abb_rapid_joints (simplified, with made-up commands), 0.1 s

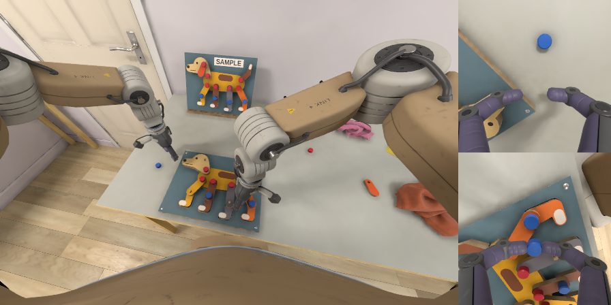R joints 98 -4 -108 110 -71 0 60, 275 -52 54, 0 0 -100, -79 61 0, 15, tips 0 -16 129, 0 15 130. L joints 100 20 -121 77 -63 13 11, 463 238 42, 0 0 -100, 73 68 0, 30, tips 0 24 130, 0 -23 131. Torso joints 471. Base. Head 0 53. Camera 100 0 551, 59 0 -81, 0 -100 0
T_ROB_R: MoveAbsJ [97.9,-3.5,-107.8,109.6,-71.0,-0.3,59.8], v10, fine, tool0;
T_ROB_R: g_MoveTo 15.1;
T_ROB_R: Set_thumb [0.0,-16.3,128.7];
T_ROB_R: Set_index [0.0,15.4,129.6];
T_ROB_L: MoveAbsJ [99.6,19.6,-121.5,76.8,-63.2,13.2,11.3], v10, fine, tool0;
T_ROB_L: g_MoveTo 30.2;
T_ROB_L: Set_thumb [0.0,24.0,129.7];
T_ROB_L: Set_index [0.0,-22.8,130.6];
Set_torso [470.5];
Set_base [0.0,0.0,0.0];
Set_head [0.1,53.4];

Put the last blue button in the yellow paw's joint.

T_ROB_R: MoveAbsJ [97.8,-2.8,-108.0,109.9,-70.8,-0.4,59.4], v300, fine, tool0;
T_ROB_R: g_MoveTo 0.7;
T_ROB_R: Set_thumb [0.0,-4.5,122.6];
T_ROB_R: Set_index [0.0,-4.4,117.9];
T_ROB_L: MoveAbsJ [99.5,18.8,-121.5,76.0,-63.4,13.6,11.4], v400, fine, tool0;
T_ROB_L: g_MoveTo 30.3;
T_ROB_L: Set_thumb [0.0,23.9,129.7];
T_ROB_L: Set_index [0.0,-23.5,131.3];
Set_base [-9.9,29.6,2.6];
Set_head [0.2,53.3];
